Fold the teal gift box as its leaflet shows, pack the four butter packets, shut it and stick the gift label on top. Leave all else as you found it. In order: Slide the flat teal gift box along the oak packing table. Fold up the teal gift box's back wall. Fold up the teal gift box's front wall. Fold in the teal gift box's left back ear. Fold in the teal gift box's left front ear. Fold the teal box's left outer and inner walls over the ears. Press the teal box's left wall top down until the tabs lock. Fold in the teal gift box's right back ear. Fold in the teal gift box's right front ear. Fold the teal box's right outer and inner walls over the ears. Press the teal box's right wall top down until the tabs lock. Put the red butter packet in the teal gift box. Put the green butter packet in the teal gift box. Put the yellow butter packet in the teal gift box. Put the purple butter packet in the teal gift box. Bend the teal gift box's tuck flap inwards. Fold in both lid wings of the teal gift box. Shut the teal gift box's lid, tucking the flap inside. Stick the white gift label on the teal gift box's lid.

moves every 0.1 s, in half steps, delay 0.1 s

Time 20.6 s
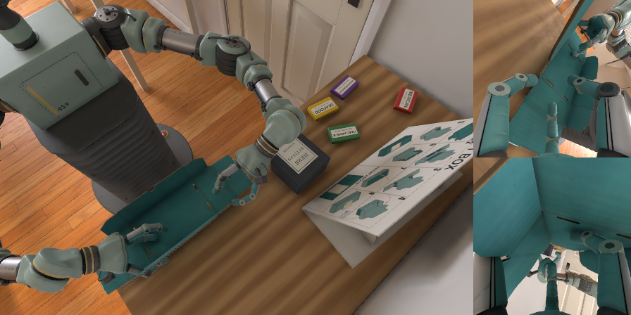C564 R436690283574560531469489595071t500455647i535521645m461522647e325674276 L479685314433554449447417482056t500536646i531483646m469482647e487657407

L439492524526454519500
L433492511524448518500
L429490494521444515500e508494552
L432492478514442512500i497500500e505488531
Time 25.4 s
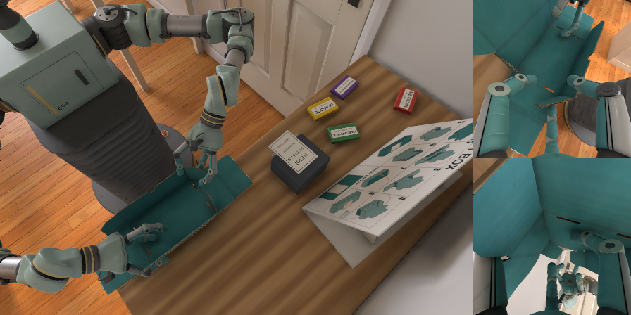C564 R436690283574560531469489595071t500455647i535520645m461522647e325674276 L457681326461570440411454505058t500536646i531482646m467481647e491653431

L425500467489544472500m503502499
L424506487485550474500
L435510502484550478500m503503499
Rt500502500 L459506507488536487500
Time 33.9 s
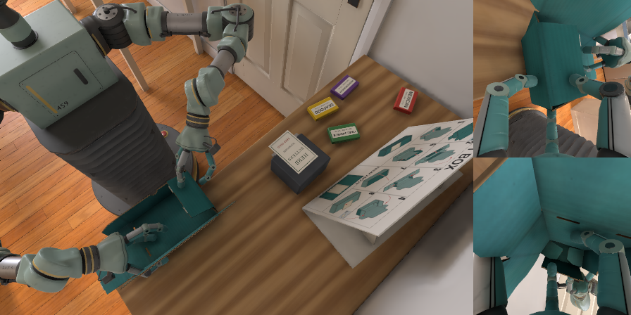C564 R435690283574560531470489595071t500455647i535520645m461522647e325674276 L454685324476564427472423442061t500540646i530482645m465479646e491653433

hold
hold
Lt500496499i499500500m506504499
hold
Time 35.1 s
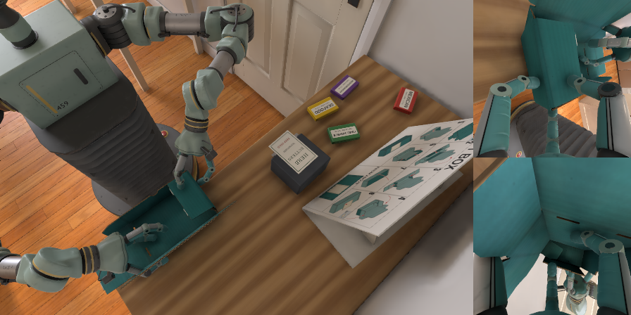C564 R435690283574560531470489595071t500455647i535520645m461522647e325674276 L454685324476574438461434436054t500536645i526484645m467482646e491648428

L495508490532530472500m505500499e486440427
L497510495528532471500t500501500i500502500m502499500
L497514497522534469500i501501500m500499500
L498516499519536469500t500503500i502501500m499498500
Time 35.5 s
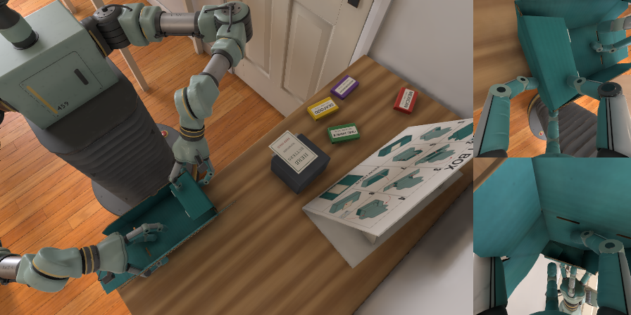C564 R435690283574560531470489595071t500455647i535520645m461522647e325675276 L454686323480587455442452434055t500536645i526482645m466483646e489639417

L499518502517536467500t500501500
L500520500519534466500t500502500i502501500m499498500
L503524497522530466500t500504501i508498501m497497500
L503528497524526466500t500504502i511498501m497496500
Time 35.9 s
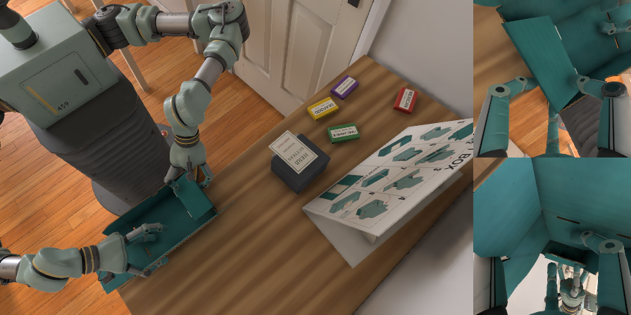C564 R435690283574559531470489595071t500455647i535520645m461522647e325675276 L454687323489593465424469443061t500541645i527480645m463481646e487632410

L505534497526522467500t500500502i510499501m502498500
L504538498526516467500t500497501i497505500m506502499
L504546501526510470500t500493501i490507499m509505499
L503550503525504474500
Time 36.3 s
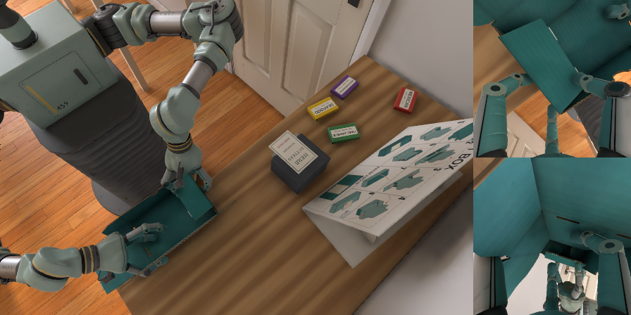C564 R435690283575559531470489595071t500455647i535520645m461522647e325675276 L455687322500596474414486451068t500545644i535479646m465480646e483626403

L503550505522498477500i491507498
L503552508521494481500t500493501i492508498m503502499
L503556508521492481500t500492501i492509497m503502499
L503556508521490481500t500491501i492509497m504502499
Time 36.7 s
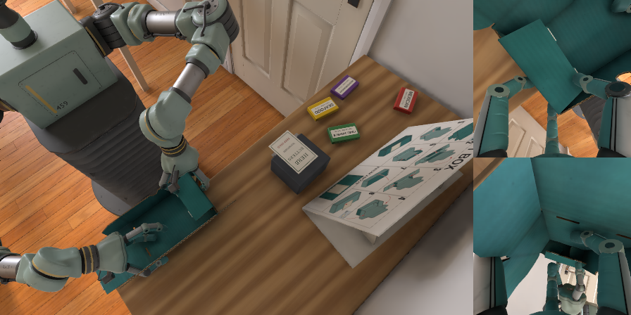C564 R435690283575559531470489595071t500455647i535520645m461522647e326675276 L455687322506597478413494450060t500544644i529479646m471483645e480623399

L505558507523490480500t500490502i491510497m505503499
L506560508523490480500
L506562508521488479500t500488501i491510496m505504498
L509564508520488480500t500487501i490511496m506505498
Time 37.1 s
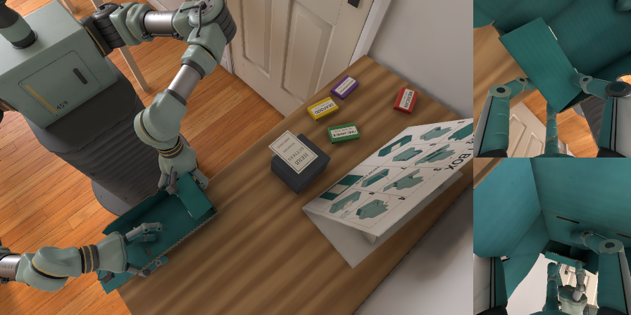C564 R435690283575559530470490595071t500455647i536520645m461522647e326675276 L455686322510598481415498448056t500544643i526480646m473483645e479621396

Rt500503500i551507491 L509564508521486481500
L512566508520484483500t500486500i489512495m507506497
Ri550508491 L512566508520482483500t500485500i489512495m507507497
R504504495502500501500i550508492 L505504494502500501500t500484500i489512495m508507497
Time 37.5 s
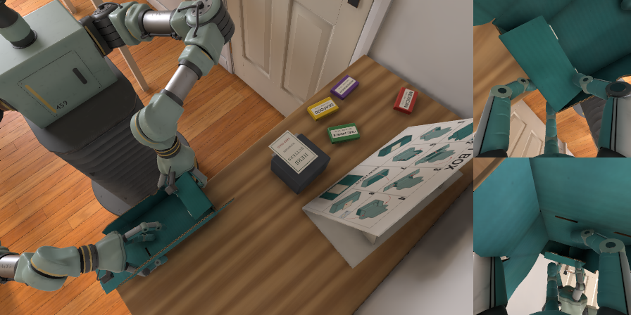C564 R435689283574560531469490595073t500454647i537520645m461522647e326674276 L454686323512598482416500446053t500544643i523481645m476483644e478620395

Ri549508492 L505504494t500483499i489513494m508508496
R504506495500500500500 Lt500481499i489513494m509508496
Lt500480497i489514494m509508496
R497510503i543507492 L498504499503494490500i489515493m510509495
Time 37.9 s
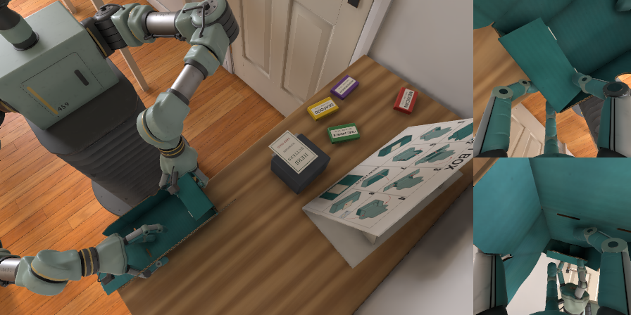C564 R436689282574559532470486594075t500456647i543521646m461522647e326674276 L455686322507598480415496448050t500544645i520480644m478484644e479621397

Ri541507492 L501506498t500479496i488516493m510510495
Ri540507493 L504506498502496494500t500479495i487516492m511511494
R497520503t500501500i539507493 L504508498502496501500t500478495i486517492
R497526503i538508494 L504508501501494508500
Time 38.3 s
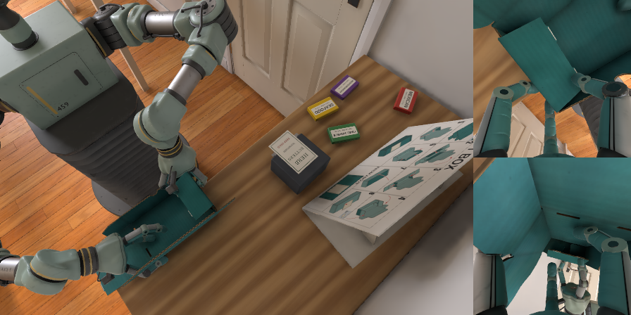C564 R436688282575558532470486595075t500456647i543520646m461522647e326674276 L455686322509598481415498448048t500543645i518480644m480483643e479620397

R499532502 L504510501501492514500t500482497i493514495m505508497
R499536502t500501499i537508494 L505510504500492518500t500484498i494508497m503505499
R499536504i537508495 L505510504499494520500t500487498i499505499m499503500
R499534504i537507495 L503512505499494523500t500493500i508499502m492499503
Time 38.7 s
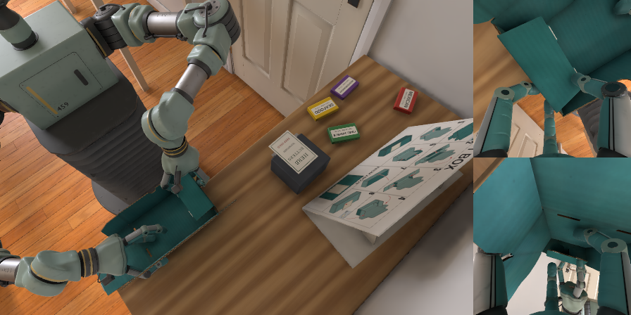C564 R436689282574558532469487594075t500455647i541522646m461522647e326674276 L455686323501598480417490446046t500543646i516480643m481482643e480622399

Ri537507496 L502512504499494523500t500498501i516496504m484498504
Ri537507496 L502512507498494524500i517495504m484498504
Rt500501500i537506496 L502510507498494524500t500502501i518495503m484496502
L503510508498494524500t500499501i513503501m490500501
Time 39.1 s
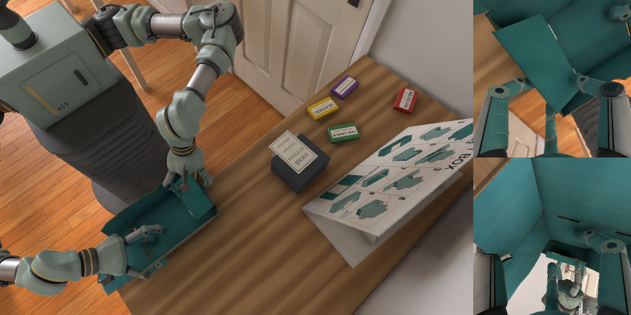C564 R435689282574559532469488594074t500455646i539523646m461522647e326674276 L455687323489597478420479444063t500542646i530476646m468478647e483627402

L499510510496486523500t500498500i504505500m494501500
Ri537505497 L497512510493478523500t500500501i498505499m502503499
Rt500501500 L494510510490470521500m505502499
Rt500499500i537504497 L495510509490466518500i500501499
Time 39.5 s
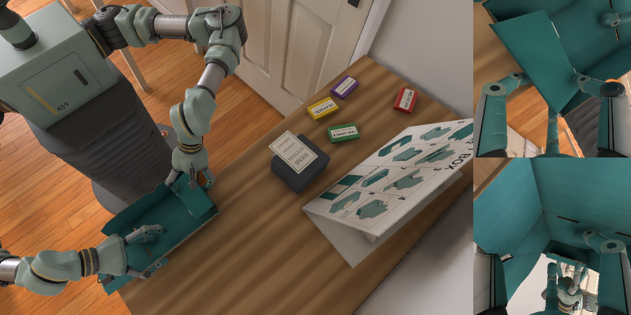C564 R435690282574559532469488594074t500455646i539523646m461522647e326674276 L454687324479594474426467441070t500542646i538477647m462479647e485632406

Rt500501500 L496506505489460509500t500496499i494505499m506503499
Rt500501500 L500504500489456498500t500484496i480513494m520511494
L501502496486450488500t500473492i467521487m532519487
Rt500503500 L504498493485448484500t500470490i465524484m533520484
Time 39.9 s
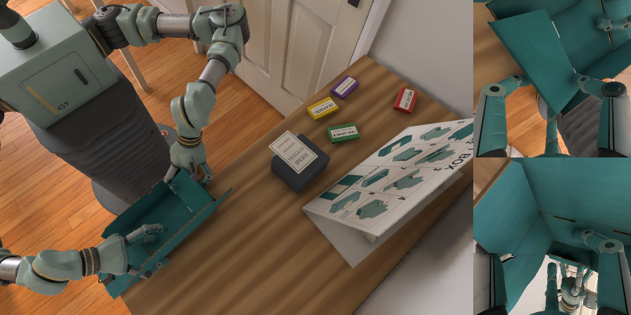C564 R436690282574560532468489594074t500453647i538520646m461522647e326674276 L451688325478592468435461435065t500542646i532476646m466480646e487635410

L509494492479450485500i474523486
Ri539511496 L515490489473454485500i482522489
R491530508493502496500i540512496 L519490487475458489500i487522491
R487528512488502490500t500507499i540513495
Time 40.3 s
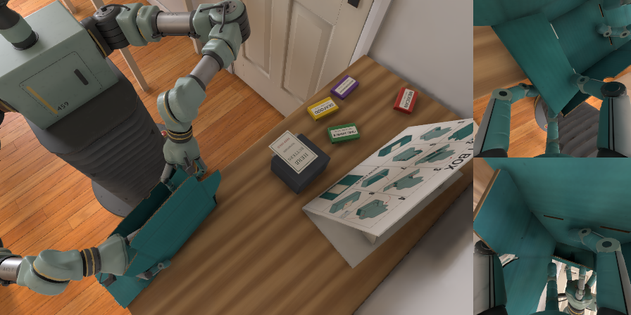C564 R437689282574559531468492594075t500448647i537516646m461522647e327674276 L449687326486590459442459429056t500541645i514476642m465481646e487634413

R484526515482502484500t500505499i508505501m504498499 Lt500472491i489522491m533518485
R482524518480502483500t500513498i492499499m512493497 Lt500473492i490522492m532517487
R480520520477504483500t500523497i482494495m521488494 L529492485487474484500
R483516523479504482500t500531496i480492492m523487492 Lt500475492i491522493m531516487
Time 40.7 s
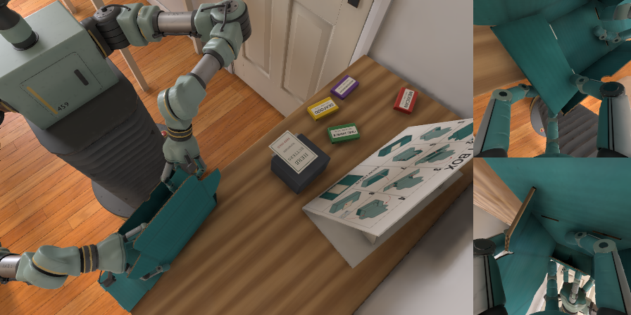C564 R436690282579556526467504594069t500439646i527513644m468518645e323676277 L449687325486589457444457429056t500539646i515475642m466481646e488634414

R486512522485504484500t500528498i491495497m511494497 L526492488t500476493i492521493m529516488
Rt500523499i502502502m497502502 Lt500477493i493521494m528516489
Rt500517500i526515507m477513506 Lt500478493i493520494m527515489
Rt500521500 Lt500479494i494520495m526515490
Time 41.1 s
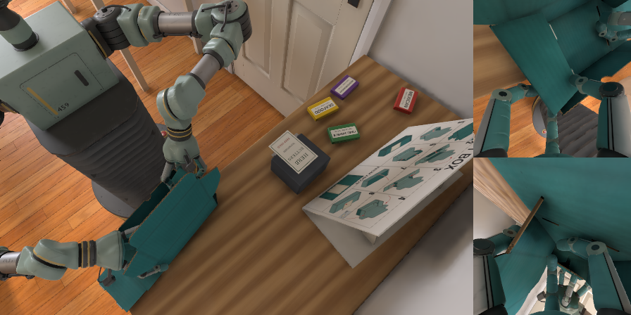C564 R435690282583552520468516593053t500439646i516509641m480512643e319679277 L450687325488589456442458430055t500539646i515475642m466481646e488634414

Rt500525500i527515505 Lt500480494i495519495m525514490
Rt500528499i529515503 Lt500481495i495519496m524514491
Rt500531498i531516502 L525490487495474490500i496518496m523513491
Rt500533497i534517501 L526488485499480486500
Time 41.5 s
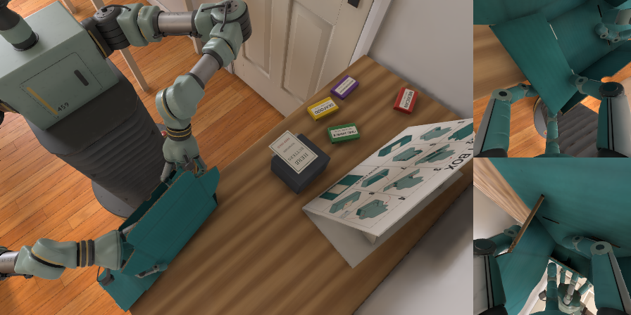C564 R435689282584551519469515594072t500440647i522515644m461522646e319679277 L450687325489589456441458431055t500539646i515475642m466481646e488634414

Rt500534496i536517500 L526488482506488481500t500482495i497518496m523513492
Rt500535495i538516499 L524486481510492479500
Rt500534494i538516498 L521486481511496478500t500484496i498517497m522512492
Rt500534493i539514497 L519488484513500479500
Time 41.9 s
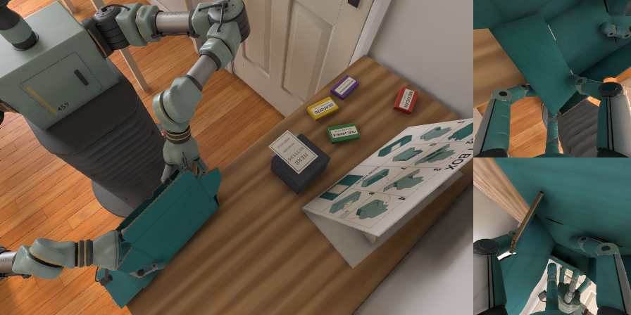C564 R435688282584551518471514595073t500448647i527525646m461522646e318679277 L451687325493592462433467433054t500537645i515475642m466481646e487631411

Rt500533493i541511496 L516488485514502478500t500486496i499517497m522512492
Rt500531493i541508496 L513490485514506478500i500516498m521511493
Ri541505496 L513490485515508476500t500487497m520511493
Rt500525495i541503496 L510492485517512477500i501515498
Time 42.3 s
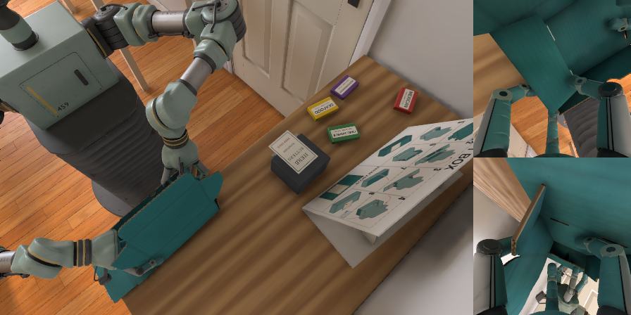C564 R434688282584551519471513595072t500458645i531532645m461522646e318678277 L453686324500595470425480437054t500537645i515476642m465481646e484626406

R497530521496494502500t500524495i542502496 L510494488518514476500t500488497m521510493
Rt500522496i542500496 L508496491520518477500
Rt500521496i543499496 L507498492518516479500
Rt500519496i543497496 L504500495513512485500t500486497i499516498m524509493
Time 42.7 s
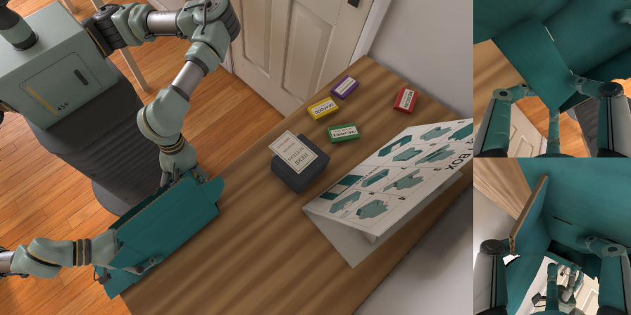C564 R434688283583552520470512595072t500460646i533533645m461522646e318678277 L455685322508597479418494443056t500538645i515476643m462484646e479620398

R500532516t500518496i543496496 L503502497t500485496i499516497m525509492
Rt500517496i544495495 Lt500484496i498516497m526509492
Rt500517496i545494495 Li499516496
Rt500516496i545493495 Lt500485496i499516497
Rt500515496i546492495 Li497512496m524510492
R503536508499498504500t500515497i546491495 Lt500490498i501509499m519507495
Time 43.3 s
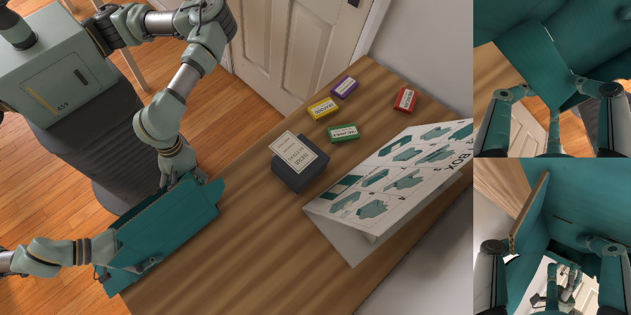C564 R434688283583552520470512595072t500459647i534532645m461522646e318678277 L455685322510598480417497444056t500538645i515476643m462484647e478619397

R506538505506502511500t500514497i547491495 Lt500500501i511503502m507500499
R510542501510504516500i547490494 Lt500508501i521498503m498495500
R511542499511504518500t500513497i547489494 L500504500505506497500t500509501i523496503m496494500
R510542498511504518500i547488494 L500506503501506508500t500510501i522496502m497493500
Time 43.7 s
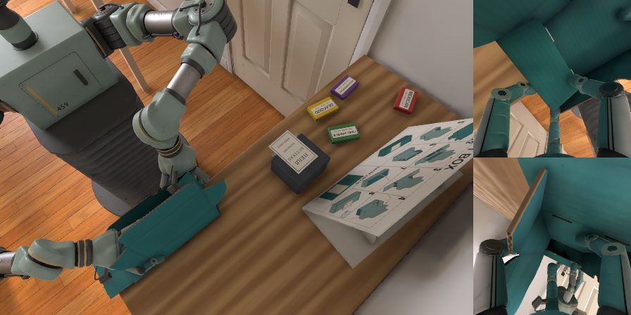C564 R434689283581555522471505595073t500458646i535531645m461522646e320677277 L455685322511598481417498444061t500539646i522475644m461483647e478619397

R510542498511506518500t500512497i547486494 L502506504496504523500t500510501i516498501m498495500
R507540498t500510498i545486494 L505508507494500534500t500511501i509504500m500497500
R506540500502504507500t500507499i544486494 L506510505492500540500t500510501i500505500m501499500
Rt500505499i542486494 L506512505493500542500
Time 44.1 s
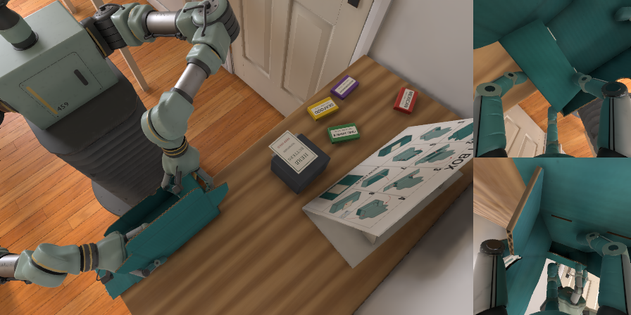C564 R436689282575561526473494596072t500462645i538531646m461522646e325674276 L456686322502598479417490445081t500545646i545473647m459476647e480622399

R502540501t500504500i542485495 L506514505492500543500t500508501i496502500
Rt500502500i541485495 L506514505492500543500
Rt500501500 L506514505492500543500
Rt500501500i540485495 L510510503490498542500t500496500i495502500m505503500
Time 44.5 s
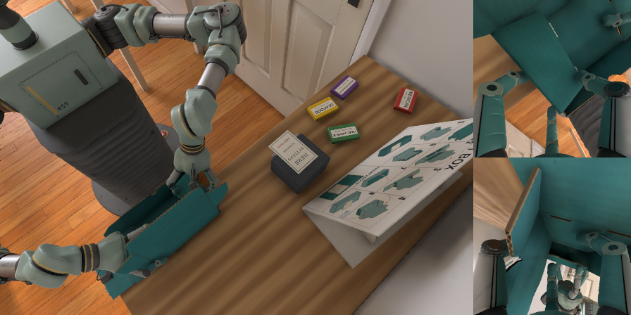C564 R436690282575561526473492596072t500461646i538530646m461522646e326673276 L456688323479594475423468445083t500553647i542476647m459476647e485632406

Rt500499500 L510510503492498540500t500491499i492504499m508505499
Ri540485496 L509508502492498530500t500491499i493504499
Rt500499500 Lt500492499i494504499m506504499
Rt500499500i539485496 L501500498499500507500t500492499i494504499m505503499
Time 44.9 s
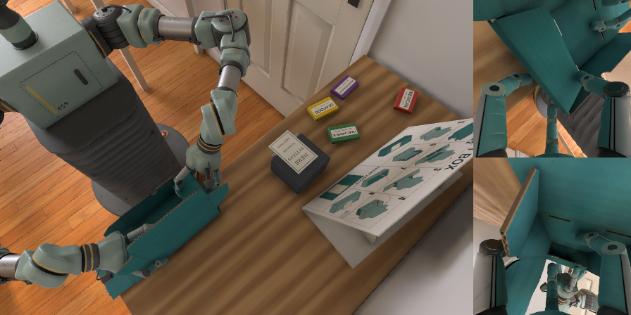C564 R436690282574562526473491596074t500458646i537529646m461522646e326673276 L457689323458585469433448447070t500548647i536478646m466480646e488641411

Ri539485496 Lt500492499i494505499m504503499
L498500499t500492499i494505499m504502499
Rt500501500i539485496 Lt500493500m504502500
Rt500501500 Li496505500m502501500
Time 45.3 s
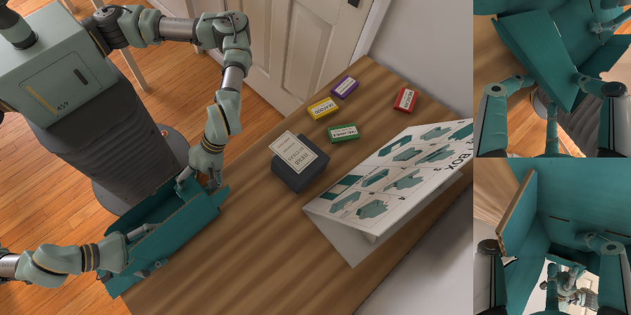C564 R436690282574562527473491596075t500455646i537528646m461522646e326673276 L457689323456585469434447447063t500543646i533479646m469482645e488641411

Ri539484496 Lt500496500i497504500
Rt500501500 Li498504500m501501500
L498502499502498501500t500498500i499502500m500501500
Rt500501500 L496502502505492510500t500499500i500501500m500501500
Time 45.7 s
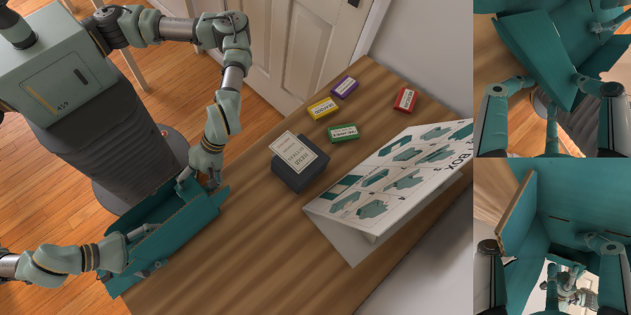C564 R436690282574562527473491596075t500455647i537528646m461522646e326673276 L457689323456585469435447446061t500542647i532479646m470482646e488641411

Rt500501500 L495500506508486518500t500501500i501500500m499500500
L492500509510480522500t500502500i502499500m498499500
Rt500501500i539484497 L491496508508476518500t500501500i501499500m499500500
L489494506503470508500t500501500i501499500m498500500
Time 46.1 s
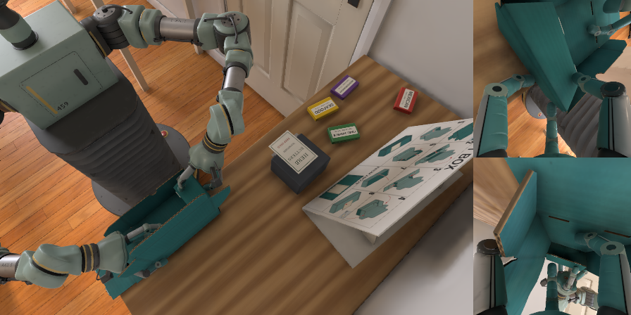C564 R436690282574562527473491596075t500454647i537528646m461522646e326673276 L456689324451582469444444439064t500544647i533479646m469481646e488643412

L488492505499468502500t500498500i500502501m500501501
Ri539484496 L486492504494466495500t500494499i495505499m504504500
L489492501491466492500t500493499i493506499m507505499
L491492498491466489500t500493499i492505498m509507498
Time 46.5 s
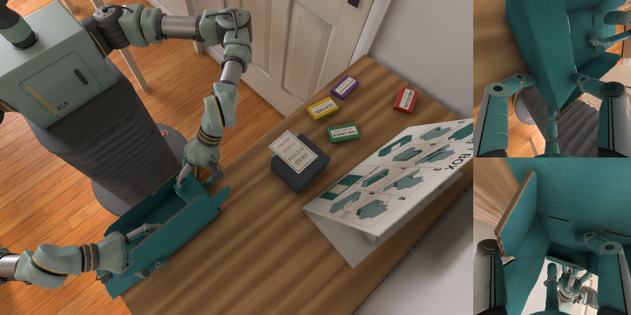C564 R436690282574562527473491596075t500454647i536528647m461522646e326673276 L454688325457581460456443430061t500542646i532481646m469481646e489643417

Ri538484495 L491492495490468487500t500493499i491506498m510507497
L494492492490476481500t500493499i490508497m510507497e499476507
L498492490491484474500t500492499i488509497m510506498
Rt500502499 L500490487493490468500t500493499i489509497m509505498
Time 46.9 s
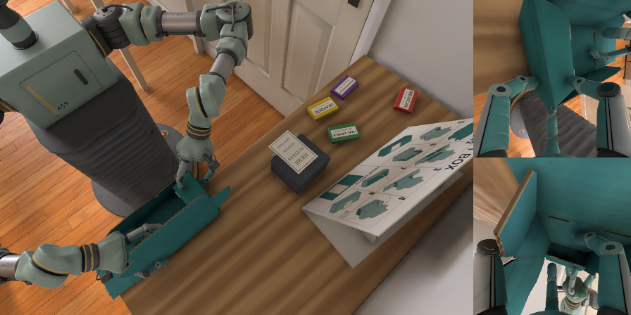C564 R436690282574562527473491596075t500454647i536528647m461522646e326673276 L454687325472582450464443427046t500534646i526483645m477486644e490642421

L500492487495492466500t500496500i495505499m504503500
Lt500499500i498504499m502502499
Rt500503500i539484496 Lt500501501i500504500m501502500
L502498494498500496500t500503501i501503500m500502500
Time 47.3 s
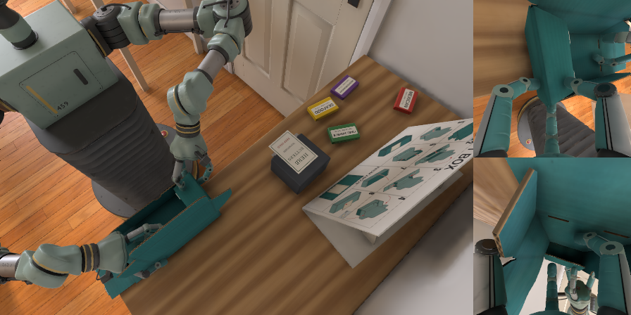C564 R436690282574562526473491596075t500454646i536527646m461522646e326673276 L454686324488584446458447426041t500531645i523483645m478485645e489636419

Lt500503500i502502500m499502500
Rt500504500 Lt500503500i503502500m499501500
Li504501501m499501500
Ri539485495 L501500496t500502500
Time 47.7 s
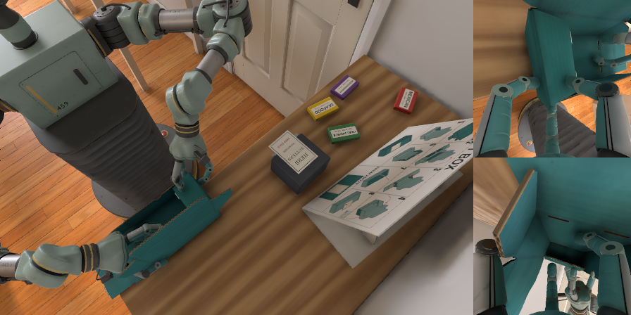C564 R436690282574562526473491596075t500454646i536527646m461522646e326673276 L454686323488583446458446427046t500534646i526484646m476485646e489636419

Li502500500m499501500
hold
Ri540485496
hold
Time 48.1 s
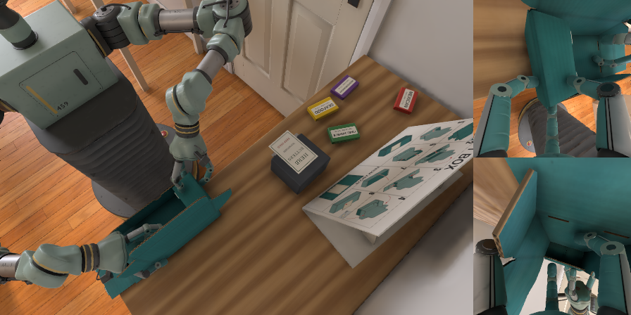C564 R436690282574562526473491596075t500454646i536527646m461522646e326674276 L454686323488583446458447427049t500536646i528483646m474485646e489636419

L504500495503508500500m500500501
Rt500504500 L508500491507522504500t500501501
L510500488513532500500m501500500
Rt500504501 L508504491515536492500t500499500m501500499
L505506494517536480500t500501499i501500500m501499499
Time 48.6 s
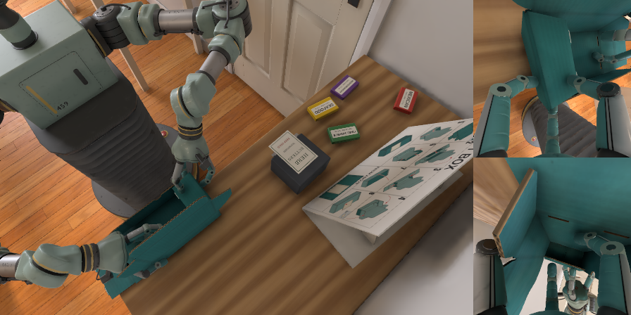C564 R436690282574562526473491596075t500454646i536527646m461522646e326674276 L455686322482586451450450430052t500537647i528482646m471486647e488635416

L504510498516536472500t500502499i503500500m501498499
Rt500505500 L504512498516534469500t500501500i501501500m503499499
L504514498517534467500t500502500i502501500m502498499
L505516497520530467500t500509501i509497501m493492500
